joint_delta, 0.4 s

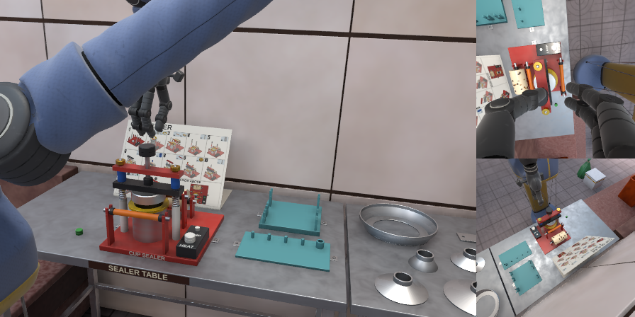R joints 144 47 -123 131 -74 34 -2, 550 -250 376, -2 3 -100, -98 17 2, 35, tips 0 -29 176, 15 28 178, -15 28 178. Torso joints 611. Base. Camera -452 -700 659, 93 20 -32, 22 -97 4

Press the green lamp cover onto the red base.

R434423541505569460610499t500501500i500500500m500500500 B500500500
